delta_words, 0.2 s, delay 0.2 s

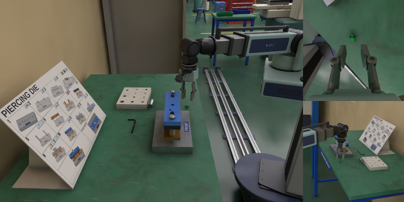R 149 499 991, 0 100 0, -85 0 53, 32. Base. Camera 556, -2 46 89, 100 4 0

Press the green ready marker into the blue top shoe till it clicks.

R right 1 down 31 near 2 close 4
